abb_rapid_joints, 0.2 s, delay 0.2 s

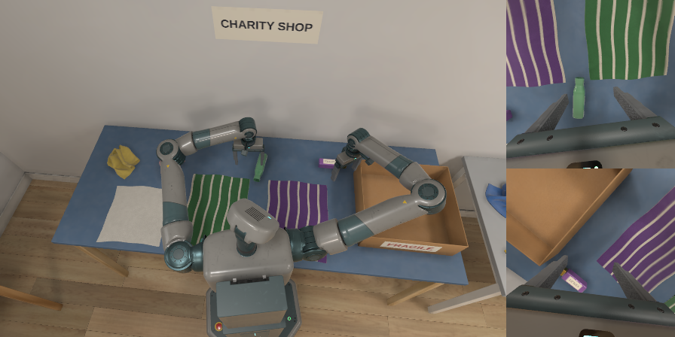R joints -7 117 8 118 114 -78 6, 431 -487 981, -1 0 -100, -39 92 1, 111. L joints 98 10 -81 95 -81 100 -101, 549 -51 970, 0 0 -100, 13 99 0, 111. Torso joints 591. Base. Camera -287 -8 2245, 53 -4 -85, -10 -99 -2
T_ROB_R: MoveAbsJ [-6.6,116.7,7.8,118.2,114.1,-78.4,6.0], vmax, fine, tool0;
T_ROB_R: g_MoveTo 110.8;
T_ROB_L: MoveAbsJ [97.8,9.6,-81.0,94.8,-81.3,99.7,-101.2], vmax, fine, tool0;
T_ROB_L: g_MoveTo 111.0;
Set_torso [591.3];
Set_base [0.0,0.0,0.0];

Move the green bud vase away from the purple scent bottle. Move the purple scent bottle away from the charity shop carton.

T_ROB_R: MoveAbsJ [-16.9,119.2,15.5,112.0,114.7,-76.5,-10.3], vmax, fine, tool0;
T_ROB_R: g_MoveTo 104.9;
T_ROB_L: MoveAbsJ [97.4,7.0,-81.2,90.0,-82.7,99.4,-107.9], vmax, fine, tool0;
T_ROB_L: g_MoveTo 105.0;
